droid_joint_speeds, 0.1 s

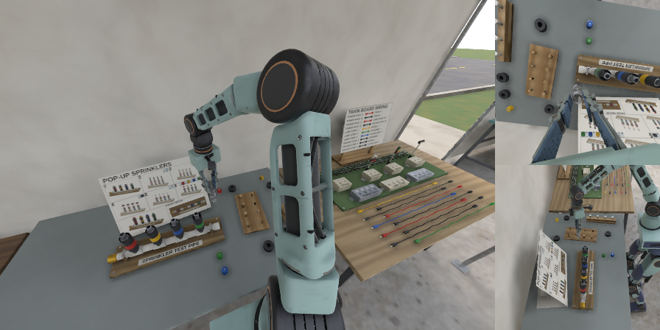R joints 21 28 41 100 -21 59 4, 510 85 257, 1 0 -100, -39 92 0, 26. Torso joints 406. Base. Camera 1 106 754, 74 -27 -62, -34 -94 0

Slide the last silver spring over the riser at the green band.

[-0.27, -0.20, 0.10, 0.13, 0.12, 0.04, 0.34, 0.85, 0.000, 0.000, 0.000, 0.00]
